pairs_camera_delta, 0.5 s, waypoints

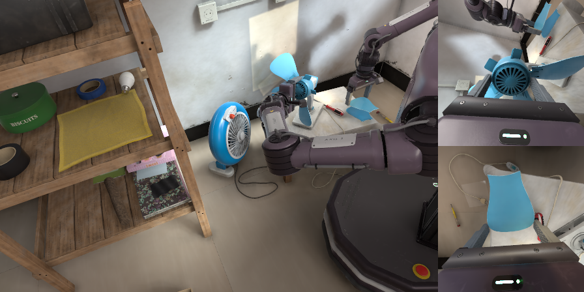R 639 -219 1377, 9 71 70, -90 36 -25, 98. L 319 -226 1204, 61 -42 67, 7 87 48, 85. Base. Camera 1285, -13 -69 -71

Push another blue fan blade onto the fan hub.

R: position x=-34 y=+29 z=-44 rotation rx=-12.2 ry=-39.0 rz=-21.1 grip=-9 | L: position x=+0 y=+0 z=+0 rotation rx=+0.1 ry=+0.3 rz=+0.1 grip=-10 | base forward=+0 left=+0 turn_left=+0.0
